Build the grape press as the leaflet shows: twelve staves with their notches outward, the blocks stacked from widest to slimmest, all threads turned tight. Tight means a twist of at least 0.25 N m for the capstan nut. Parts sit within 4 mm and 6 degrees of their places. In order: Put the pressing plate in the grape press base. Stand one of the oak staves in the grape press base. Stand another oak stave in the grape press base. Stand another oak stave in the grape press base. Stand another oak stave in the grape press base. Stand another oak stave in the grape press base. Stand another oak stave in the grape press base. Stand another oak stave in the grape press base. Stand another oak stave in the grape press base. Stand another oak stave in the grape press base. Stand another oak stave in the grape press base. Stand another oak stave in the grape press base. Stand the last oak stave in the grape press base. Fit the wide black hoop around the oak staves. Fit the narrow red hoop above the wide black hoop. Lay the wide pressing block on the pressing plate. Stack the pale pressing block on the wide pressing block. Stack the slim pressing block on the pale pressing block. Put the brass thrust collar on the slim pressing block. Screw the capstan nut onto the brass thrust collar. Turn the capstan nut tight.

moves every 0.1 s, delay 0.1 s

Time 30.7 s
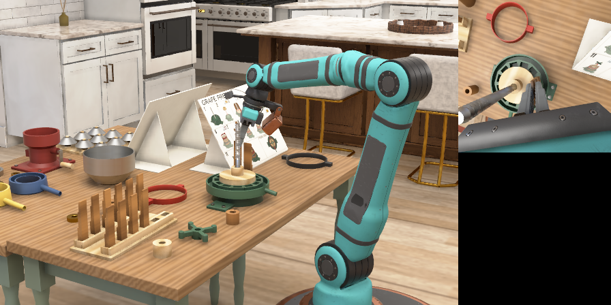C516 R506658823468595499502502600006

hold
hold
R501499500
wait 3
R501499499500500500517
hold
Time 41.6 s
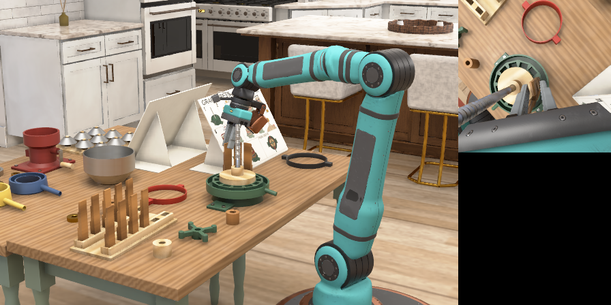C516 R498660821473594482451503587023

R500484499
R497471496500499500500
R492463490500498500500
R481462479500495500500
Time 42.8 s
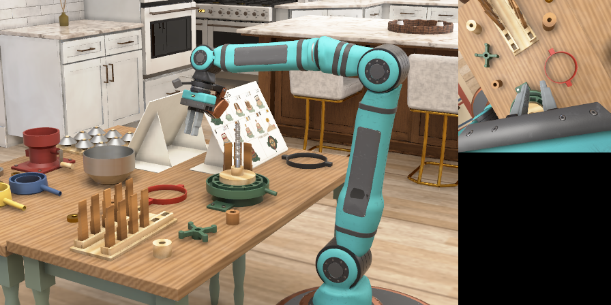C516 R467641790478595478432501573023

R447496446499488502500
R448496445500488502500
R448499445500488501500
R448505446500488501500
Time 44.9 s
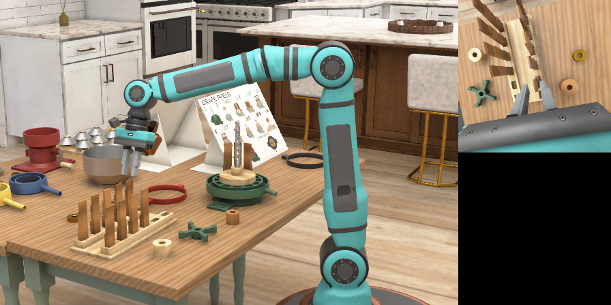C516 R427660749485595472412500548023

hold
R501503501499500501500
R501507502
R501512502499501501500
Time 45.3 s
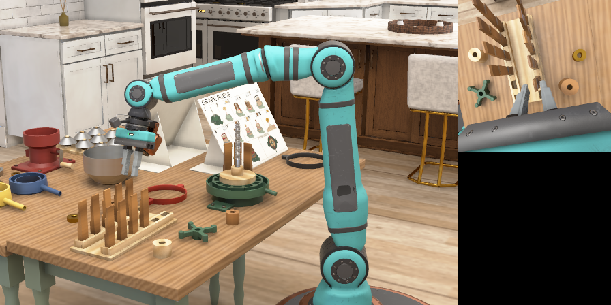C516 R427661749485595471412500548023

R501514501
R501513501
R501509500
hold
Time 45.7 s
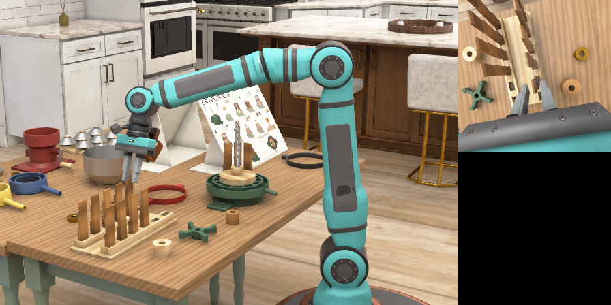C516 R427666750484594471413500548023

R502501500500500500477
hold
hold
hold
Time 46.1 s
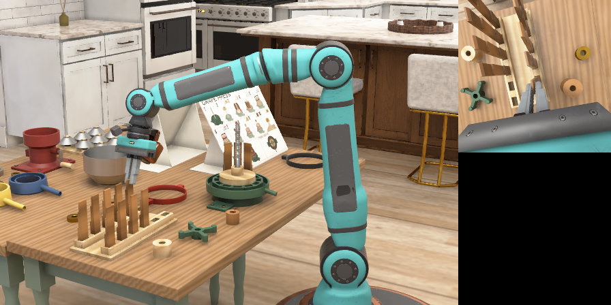C516 R427667750484594471412500548006

R501498500
R501491500
R501482500
R501468500
R502458502
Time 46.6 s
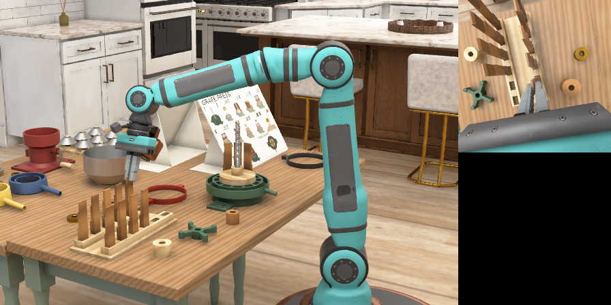C516 R427663750484594471413500549006

R507450507
R515449514
R529455528
R541463540
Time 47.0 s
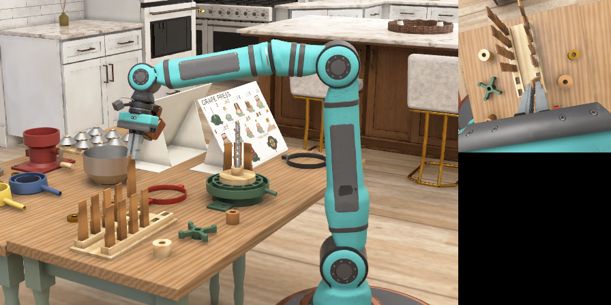C516 R430647753484594471413500548006

R550474550500501500500
R554481553
R556486555
R556488555
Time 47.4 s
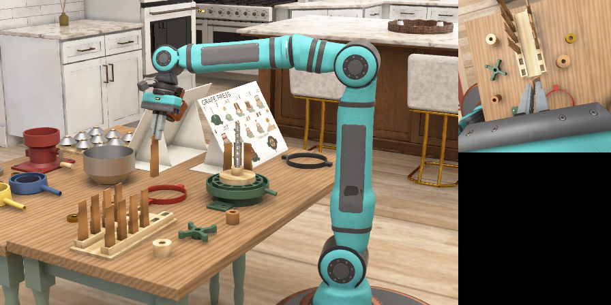C516 R447638770483594471413500549006

R556488555500501499500
R556488555
R556489555
R556492555
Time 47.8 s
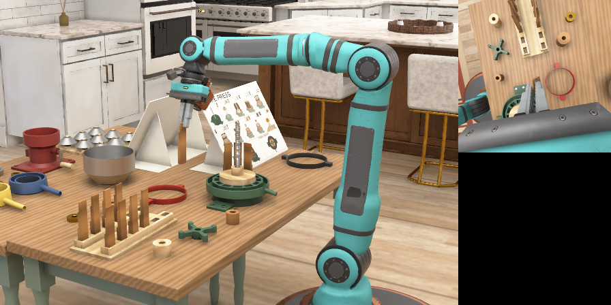C516 R469633792483594470413500550006

R555500554501501499500
R553510551
R543525542
R533537531
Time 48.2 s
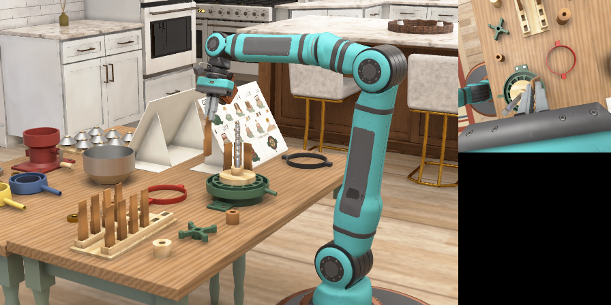C516 R487636810483594471414500551006

R519542518
R510540509
R504530503
R502520500
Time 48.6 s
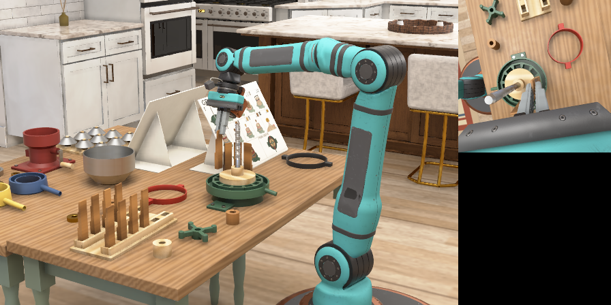C516 R492648815484594471414501551006

hold
R501503499
hold
hold
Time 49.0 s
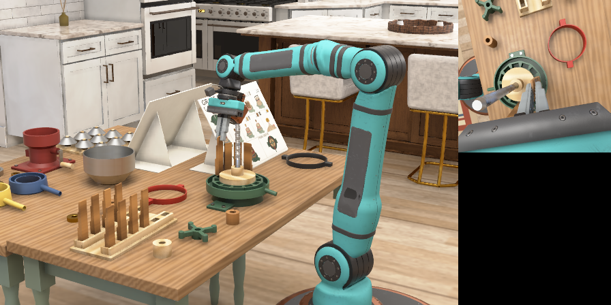C516 R492652815484594471414501551006

hold
hold
hold
R500499499
hold
hold
R501499499
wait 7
R501500499
R502502499
R502504499
R502506499
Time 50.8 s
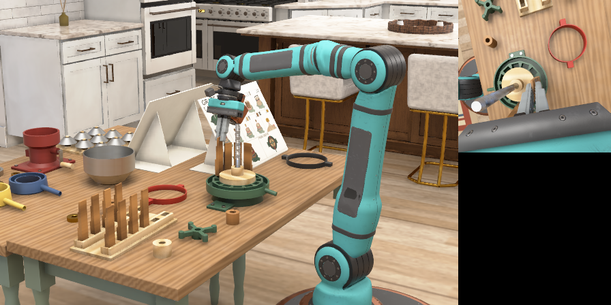C516 R492653815484594471414501551006

R501506499
R501506500
R501505500
R501506500499500499500
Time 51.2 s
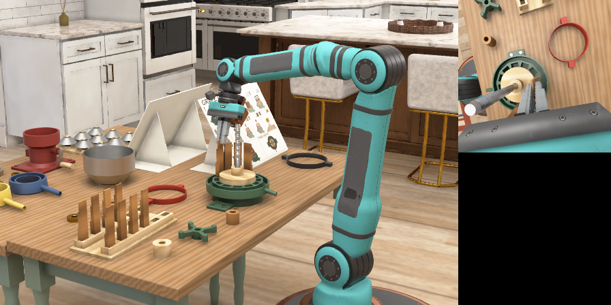C516 R492656815484594471414501551006

R500506499
R500506499
R500506499
R501506499
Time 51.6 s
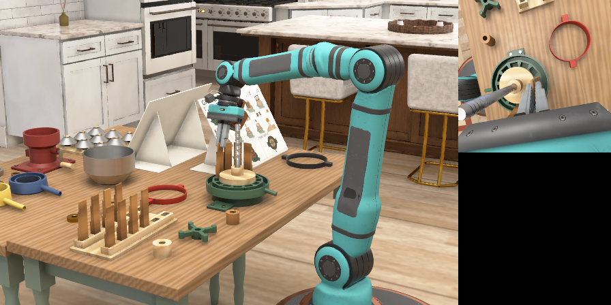C516 R492658815485594471414502551006

hold
hold
R500500500
hold
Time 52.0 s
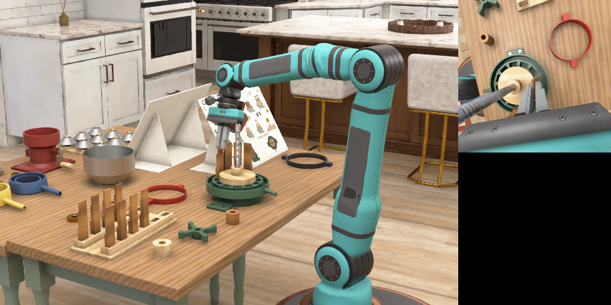C516 R492659815484594471414502551006

hold
R501500499500500500517
R501500499
hold
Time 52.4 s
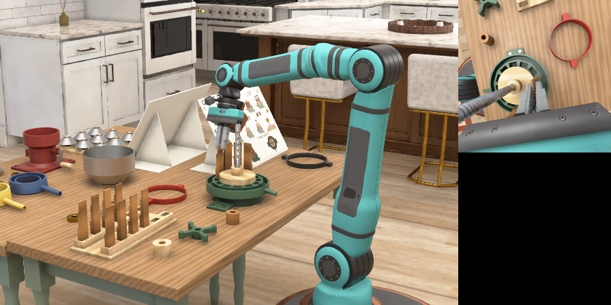C516 R492660815485594470414502551023

hold
hold
R500493500
R500486499
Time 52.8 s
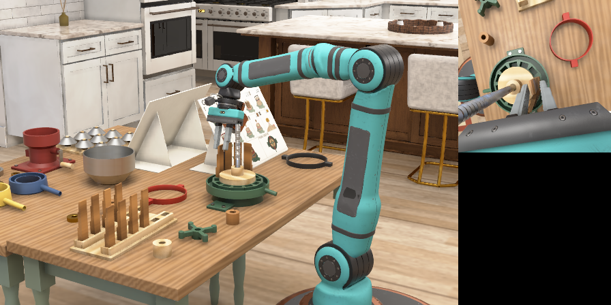C516 R492660815485594470414502551023

R499475496
R497466492
R489464479
R480469464
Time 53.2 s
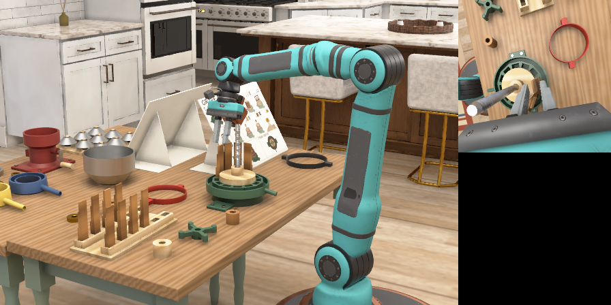C516 R491653814485594470414502551023

R471480450
R467490442500499500500
R464497438
R463501436500499501500
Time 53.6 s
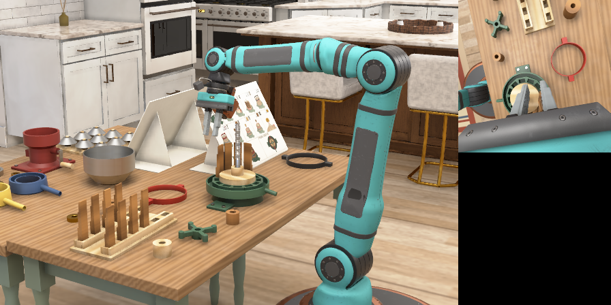C516 R483644799485595471414502551023

R463502435
R463502435
R463502436500499501500
R463502436
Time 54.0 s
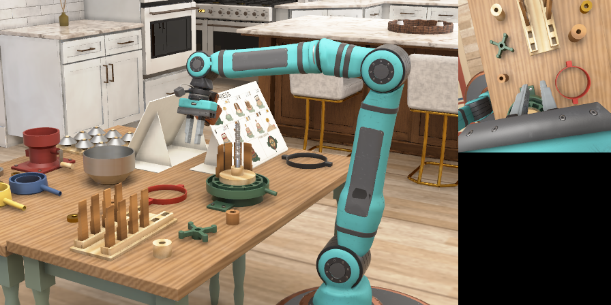C516 R468645774485595472413502550023

R463502436
R463502435499499501500
R463504435
R463505436
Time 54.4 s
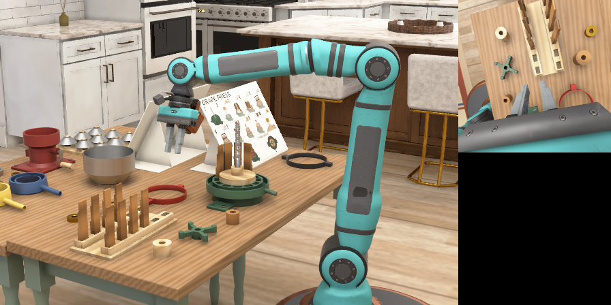C516 R456646754485595472413501549023

R466511441499499501500
R471518448
R479525462
R487529476
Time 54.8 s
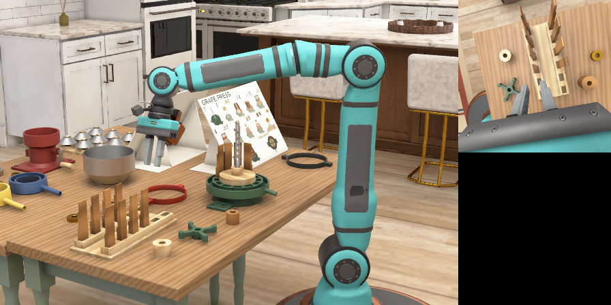C516 R443651731485595472412501548023

R494526488
R498519496
R500510499
hold
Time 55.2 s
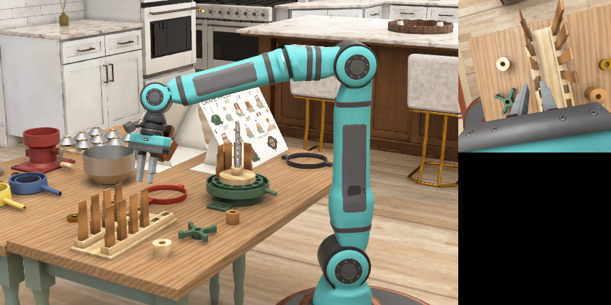C516 R440659727485595471412501548023

hold
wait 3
R502499501
hold
hold
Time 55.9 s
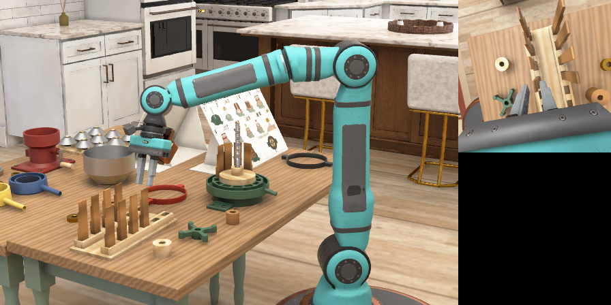C516 R440660727485595471412501548023

hold
R501503501
R502507502500500501500
R502512502
R502515502500501501500
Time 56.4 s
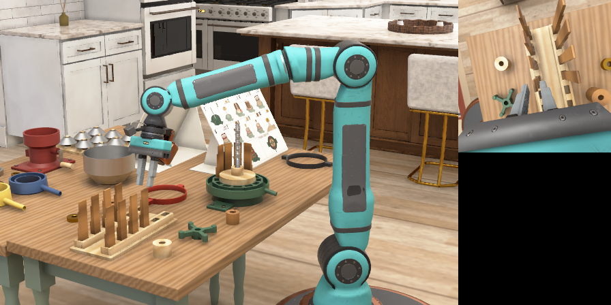C516 R440661727485595471412500548023

R501513501
R501509501
R501504500
R502501500501500500477
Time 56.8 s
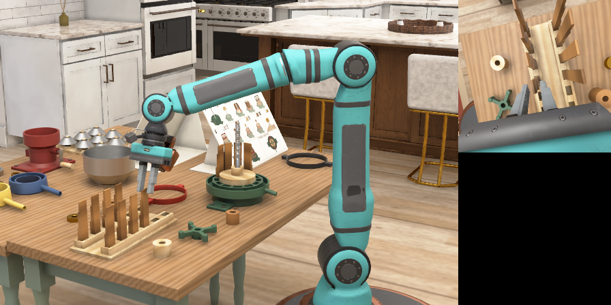C516 R441667728484594471413500549023

hold
hold
hold
R501498501
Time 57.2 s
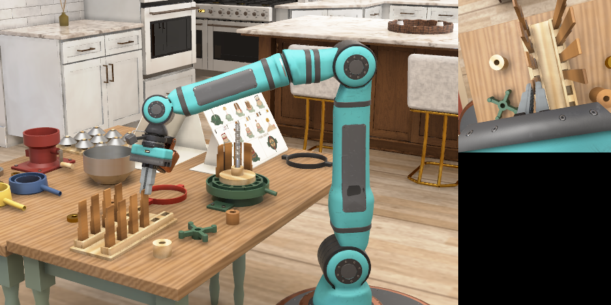C516 R441667728484595472413499549006

R501492501
R501484500
R501472500
R501463501
R504454505499499500500
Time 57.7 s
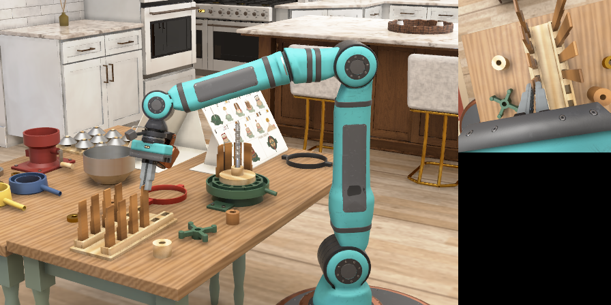C516 R441662728484595472413500549006

R508451511499498500500
R517454525500495500500
R525461539500493500500
R533471551500491500500
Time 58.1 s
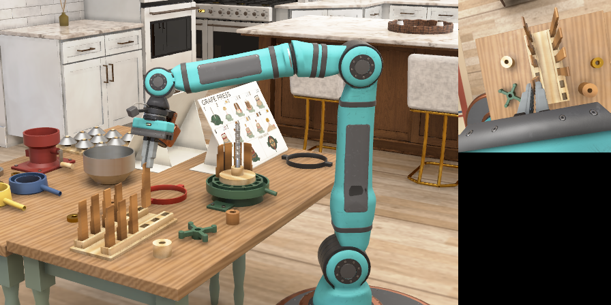C516 R443646731485595471411500546006

R537479558500490500500
R539485560500489500500
R539488562501489499500
R539488562501489499500
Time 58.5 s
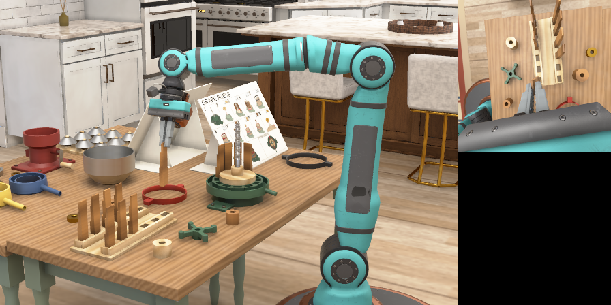C516 R455638750488594469407500536006

R539488562501489499500
R539488562501489499500
R540489562501489499500
R540492562501488499500
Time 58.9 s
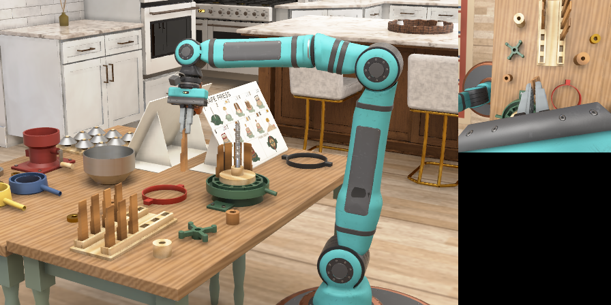C516 R468634772492594468403500523006

R540496562500488499500
R538505559500489499500
R534516555500490499500
R527529543501492499500
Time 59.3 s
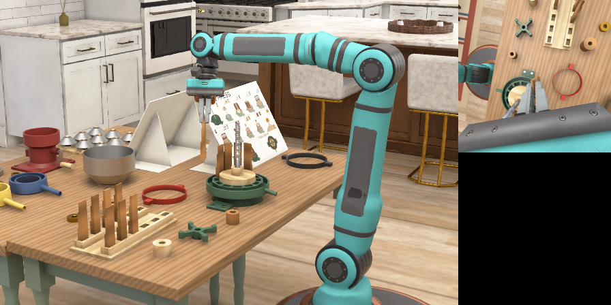C516 R483633796498594467400500508006

R520539530501494500500
R511540516
R506536507
R502526502
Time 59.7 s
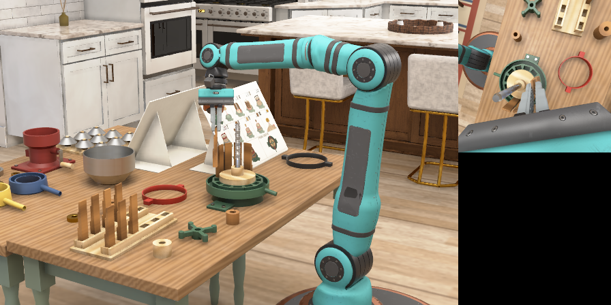C516 R489646807500594467400500501006

R501517500
R501508500
hold
hold
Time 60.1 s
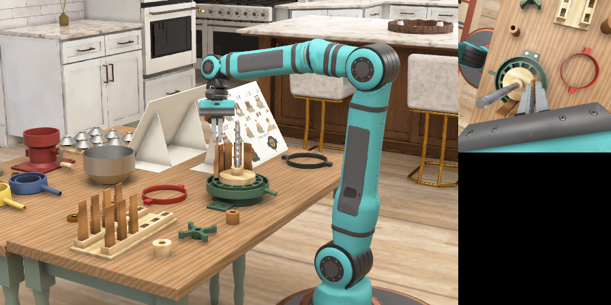C516 R490652807500595467400500501006

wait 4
R500499498
hold
hold
hold
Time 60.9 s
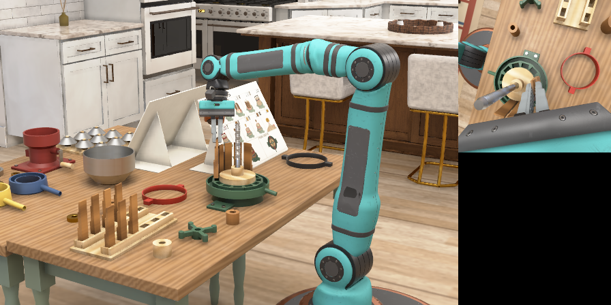C516 R489652807500595467400500501006

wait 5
R501500500
R501501500
R502504500
R502505500
R502506500
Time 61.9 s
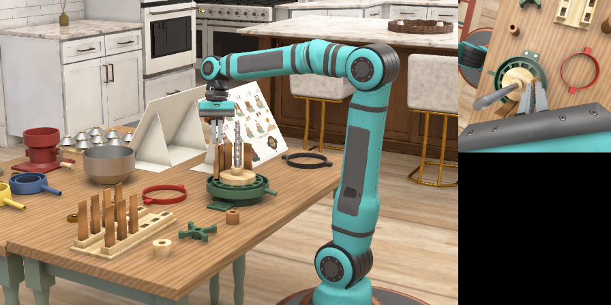C516 R490653807500595467400500501006

R501505500
R501505499
R501506499
R501506499
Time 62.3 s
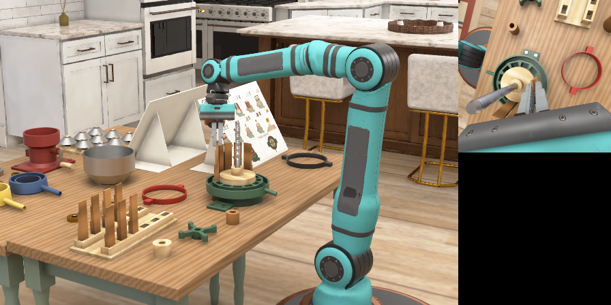C516 R490655807500594467400500501006

R500506500500500499500
R500506500
R500506500
R500506499
